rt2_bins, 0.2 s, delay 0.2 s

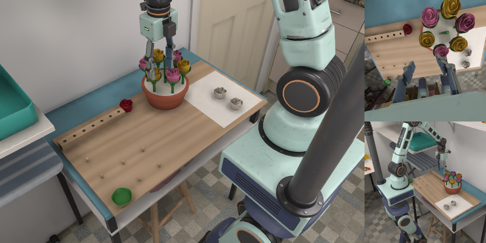R 470 33 1012, 0 -1 -100, 11 -99 1, 69. Base. Camera -146 531 1586, 50 -49 -72, -67 -74 3

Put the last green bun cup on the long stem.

0 109 158 117 128 127 129 128 128 128 128
